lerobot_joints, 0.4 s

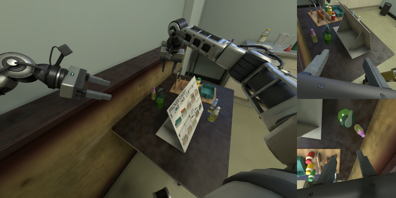R joints 89 42 -72 69 -106 94 55, 594 -310 275, 25 -6 -97, 48 87 7, 44. L joints 82 45 -76 102 -57 52 -47, 452 21 312, 1 -85 -52, -100 1 -5, 75. Torso joints 397. Base. Head -19 41. Camera 120 -27 528, 71 -25 -66, -33 -95 0
{"right_j1.pos": 88.9, "right_j2.pos": 41.5, "right_j3.pos": -72.3, "right_j4.pos": 69.4, "right_j5.pos": -106.3, "right_j6.pos": 94.2, "right_j7.pos": 54.5, "right_grip.pos": 40, "left_j1.pos": 81.9, "left_j2.pos": 45.5, "left_j3.pos": -75.5, "left_j4.pos": 101.8, "left_j5.pos": -56.9, "left_j6.pos": 52.2, "left_j7.pos": -47.1, "left_grip.pos": 68, "t1.pos": 396.8, "forward.pos": 0.0, "left.pos": 0.0, "turn_left.pos": 0.0, "pan.pos": -19.0, "tilt.pos": 41.3}

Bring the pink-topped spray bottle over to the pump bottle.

{"right_j1.pos": 84.2, "right_j2.pos": 32.5, "right_j3.pos": -75.7, "right_j4.pos": 60.9, "right_j5.pos": -111.5, "right_j6.pos": 83.3, "right_j7.pos": 45.8, "right_grip.pos": 40, "left_j1.pos": 81.9, "left_j2.pos": 45.4, "left_j3.pos": -75.5, "left_j4.pos": 101.8, "left_j5.pos": -56.9, "left_j6.pos": 52.3, "left_j7.pos": -47.2, "left_grip.pos": 68, "t1.pos": 396.8, "forward.pos": -0.1, "left.pos": 0.0, "turn_left.pos": 0.0, "pan.pos": -19.0, "tilt.pos": 41.3}
